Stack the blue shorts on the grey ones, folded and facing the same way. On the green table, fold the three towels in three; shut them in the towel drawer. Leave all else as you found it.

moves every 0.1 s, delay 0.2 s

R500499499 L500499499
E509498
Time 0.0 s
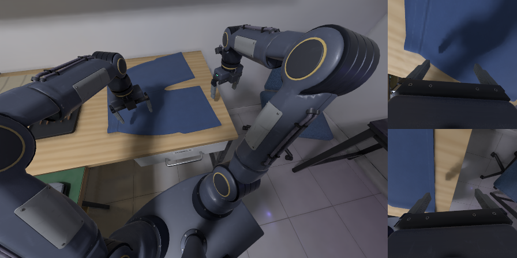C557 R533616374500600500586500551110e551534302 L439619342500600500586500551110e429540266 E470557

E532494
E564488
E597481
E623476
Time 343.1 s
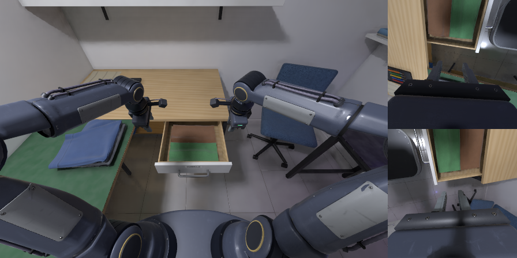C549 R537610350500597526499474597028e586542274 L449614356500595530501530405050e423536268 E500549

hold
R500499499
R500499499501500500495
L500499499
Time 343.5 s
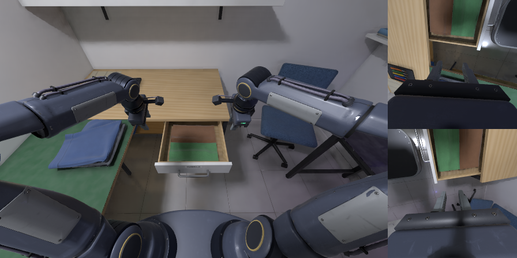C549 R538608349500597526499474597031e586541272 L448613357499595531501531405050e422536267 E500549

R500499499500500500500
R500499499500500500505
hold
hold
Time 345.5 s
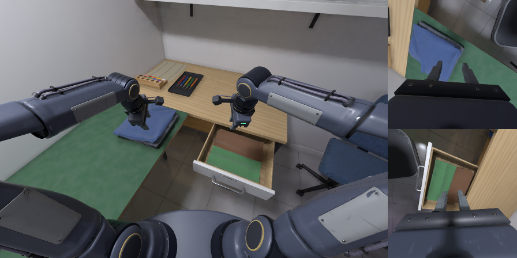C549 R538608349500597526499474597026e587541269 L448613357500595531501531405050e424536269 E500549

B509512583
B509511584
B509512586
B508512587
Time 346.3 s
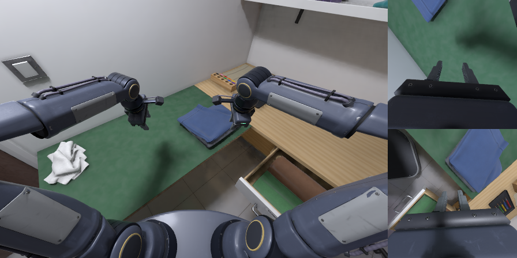C549 R538608349500597526499474597026e587541269 L448613357500595531501531405050e424536269 E500549

B508511578
B508511577
B507510572
B507509569
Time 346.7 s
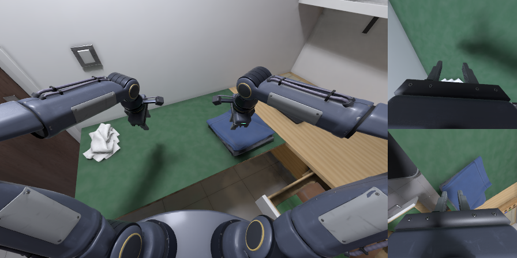C549 R538608349500597526499474597026e587541269 L448613357500595531501531405050e424536269 E500549

B507509563
B506508559
B506507553
B505507548
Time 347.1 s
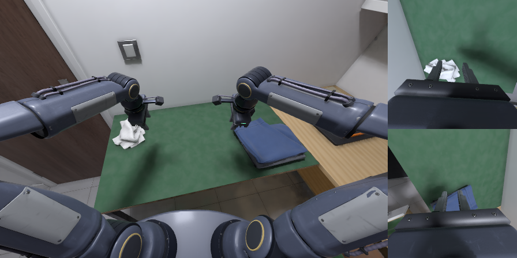C549 R538608349500597526499474597026e587541270 L448613356500595531501531405050e424536268 E500549

B505506543
B504505536
B503504530
B502503523
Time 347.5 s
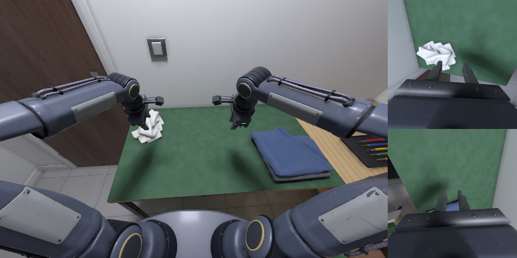C549 R538608349500597526499474597026e587541271 L448613357500595531501531405050e423536268 E500549

B502502516
B501501509
hold
hold
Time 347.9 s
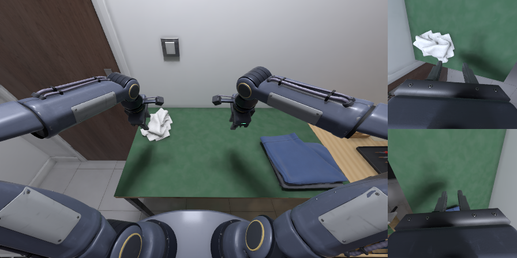C549 R538608349500597526499474597026e586541272 L448613357500595531501531405050e423536267 E500549

hold
hold
L496505505499494499500
L491511510498488498500
L489514513497486497500
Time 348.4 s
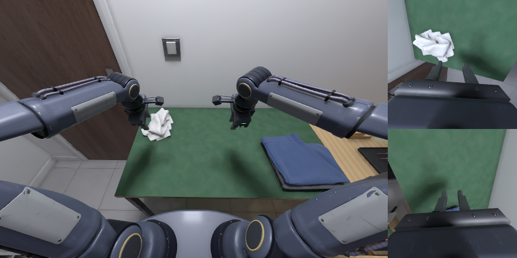C549 R538608349500597526499474597026e586541272 L448613357499595531501531405050e423536267 E500549

L490512513497486497503
L490512513497485497500
L490512512497486497500
L490513512498486497500
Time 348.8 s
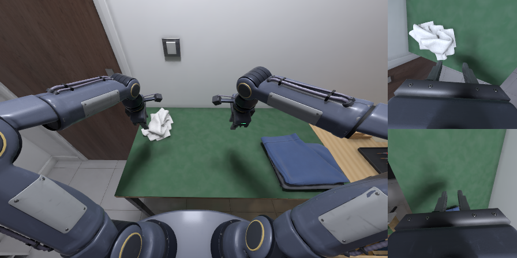C549 R538608349500597526499474597026e586541272 L445617361498596527518527405050e424538275 E500549

L490513513498486497495
L490512513497486497500
L490512513497486497494
L490512512497486497500
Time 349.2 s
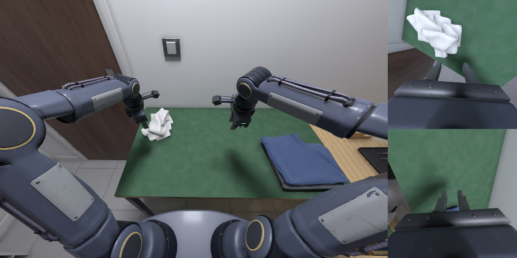C549 R538608349500597526499474596026e586541272 L440624368497598522541521411053e425540283 E500549

L491512512497486497500
L491513513498485497500
L490513513498486498500
L490517513497486498500
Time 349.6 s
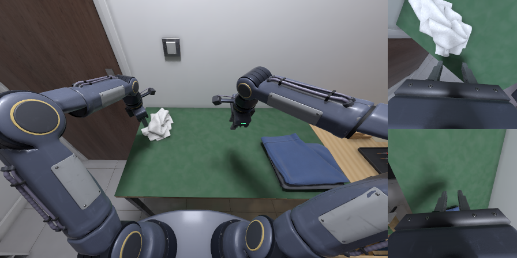C549 R538608349500597526499474596026e586541272 L436629374498599516560514421047e426544291 E500549

L489522514496485498500
L488524514496485498500
L488523514496485498500
L488524514496485498500
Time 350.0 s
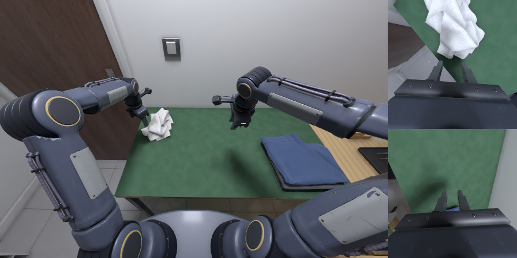C549 R538608349500596526499474596026e586541272 L432636379498599512574510434047e427550301 E500549

L488524514496485499500
L489524514496485499500
L490522513496486498500
L493514507498491499500
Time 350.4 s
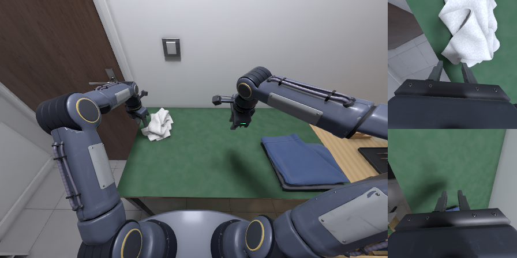C549 R538608349500597526499474596026e586541272 L426648386499600504589503454047e427559311 E500549

L497504502
hold
hold
hold
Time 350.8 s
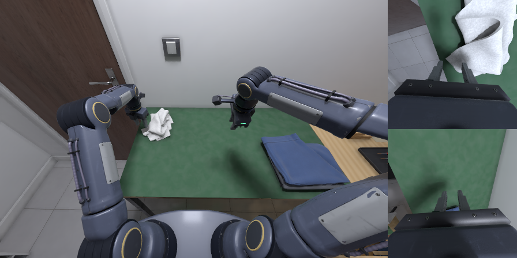C549 R538608349500597526499474597026e586541271 L423654390500600500594500467047e427566317 E500549

hold
hold
L500498499
hold
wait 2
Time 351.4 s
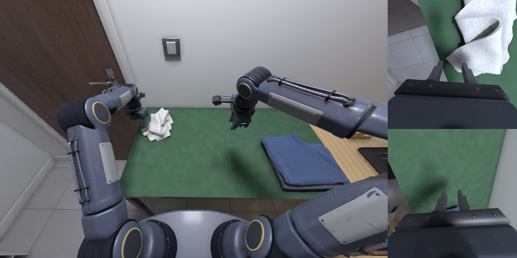C549 R538608349500597526499474597026e586541272 L423654390500600500594500467047e427566317 E500549

L500514499
L500527499
L500523499
L500510500
L500506499
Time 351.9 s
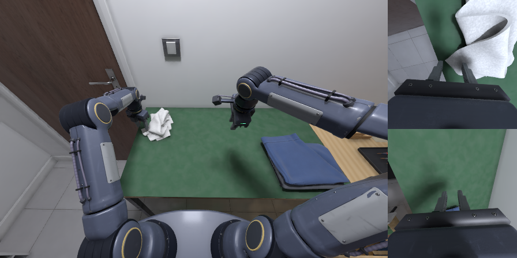C549 R538608349500597526499474596026e586541272 L423658390500600500594500467047e427568318 E500549

L500506499
L500506499
L500504499
L500503499500500500497
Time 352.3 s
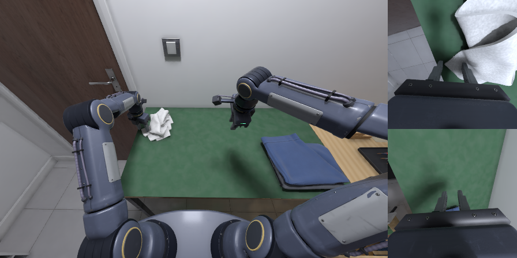C549 R538608349500597526499474597026e586541272 L423664390500600500594500467047e427570319 E500549

L500503499500500500496
L500503499500500500509
hold
hold
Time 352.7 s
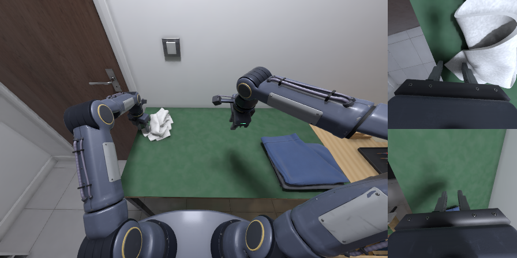C549 R538608349500597526499474596026e586541272 L423665390500600500594500467047e426571320 E500549

hold
hold
hold
hold
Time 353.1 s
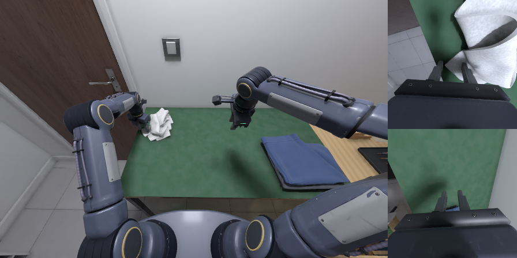C549 R538608349500597526499474597026e586541272 L423665390501600500594499467046e426571320 E500549

L500502499500500501495
L501502499500500501490
hold
L502502498500500500490
L500502499501500501494
L500502499501500501490
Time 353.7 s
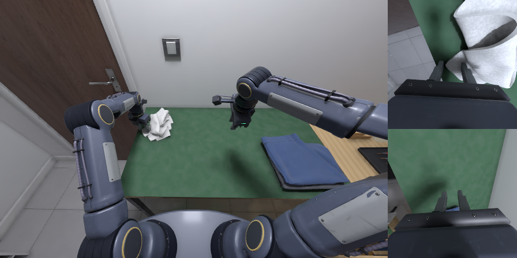C549 R538608349500597526499474597026e586541272 L423665390501600500594499466037e427571320 E500549

hold
L498502499500499501494
L499502499
L499502499500500501494
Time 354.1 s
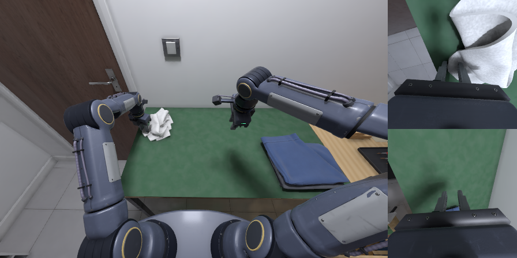C549 R538608349500597526499474596026e585541272 L424665390501600500594499466026e427570320 E500549

hold
L499502499501500501495
hold
L499502499500500501497
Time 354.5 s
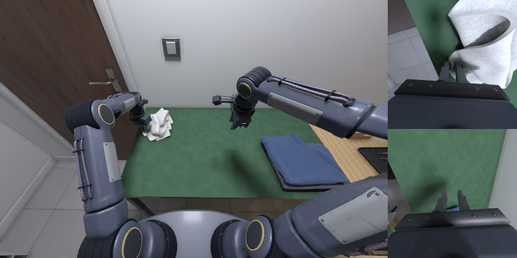C549 R538608349500597526499474597026e585541272 L424665390501600500594499466015e427570320 E500549

hold
L500502498
hold
L500502498500500500495
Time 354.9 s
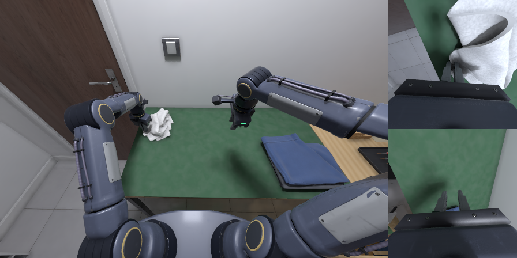C549 R538608349500597526499474597026e585541272 L425665390500600500594500466007e427570320 E500549

hold
hold
hold
L502489497501500500500
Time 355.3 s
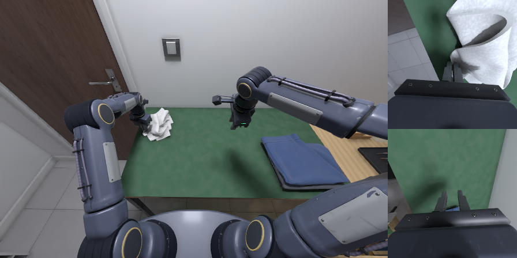C549 R538608349500597526499474597026e586541272 L425665389500600500594500466003e427570319 E500549

L505476496503500500500
L507468496503500500500
L507468497503500500500
L507468497503500500500
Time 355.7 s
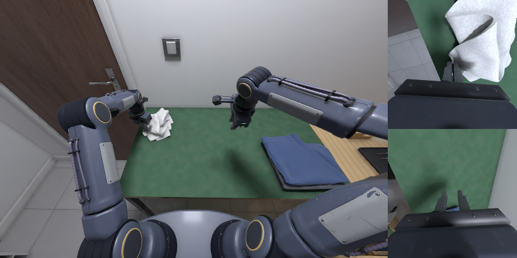C549 R538608349500597526499474597026e586541272 L427658388500600503594501467003e428566317 E500549

R500499499500501501500 L506469496503500500500
R502498497500504505500 L507471496503500500500
R503496496499506510500 L507476496503501500500
R504495496498508512500 L508478495503501500500
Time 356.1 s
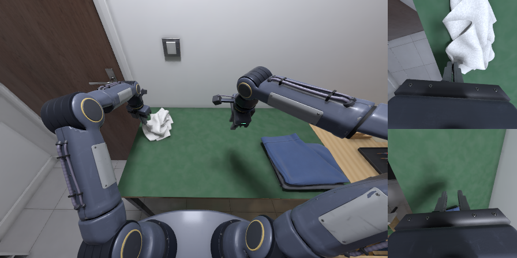C549 R538608349499597526500474597026e586541272 L429645387500600507594502467003e429558311 E500549

R504495496498509513500 L507478495503501500500
R504495496498509513500 L507478496504501500500
R504495496499508513500 L508477496504501500500
R504494496499508513500 L508478495503501501500
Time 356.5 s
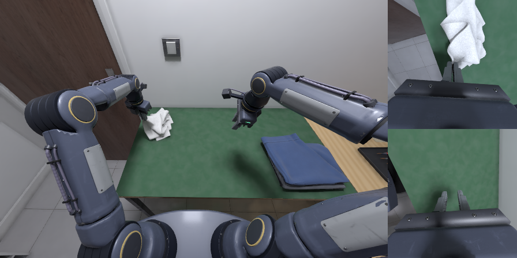C549 R540606348485596525516478596026e585540265 L432636386500599512594504466003e429553305 E500549

R504494495498508512500 L507478495503501501500
R504495496498508512500 L507478495503501500500
R504495496498509513500 L507478495504501500500
R504495496498509513500 L508477496504501500500
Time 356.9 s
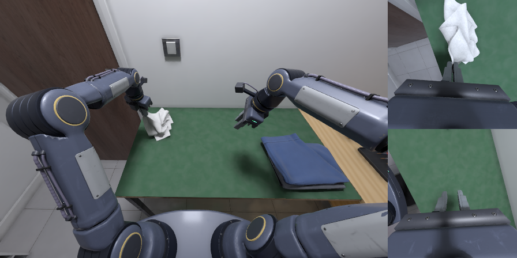C549 R541604347472593525530484594026e583538259 L435628385500599516593506465003e430548299 E500549

R504494496498508513500 L507478495503502500500
R504494496499508512500 L507478495503502500500
R504493497499508512500 L508477495504501501500
R503493496501505511500 L511472493505501501500
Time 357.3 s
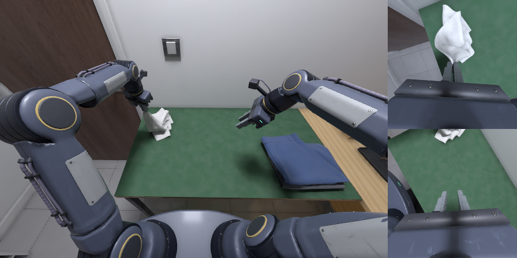C549 R543601345456586527545495589026e580536254 L439617383500598522593508463003e430544294 E500549

R503494496504502510500 L515467491506502501500
R502494496505500508500 L517465489506502501500
R502494496505500508500 L517465489506502501500
R503494496505500508500 L517465490506503501500
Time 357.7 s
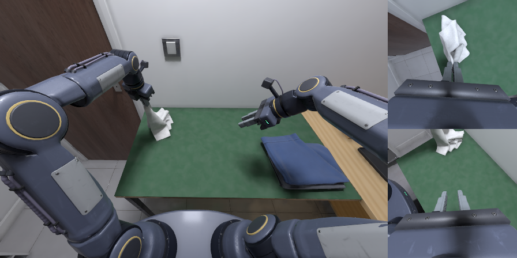C549 R545599344445577533551500586026e575535249 L444605380500596529592512462003e431540287 E500549

R503494496505500508500 L517465489506503501500
R503494496505500508500 L517465489506502501500
R503494496505500508500 L517465489506502500500
R503494496505499509500 L517465489506502501500
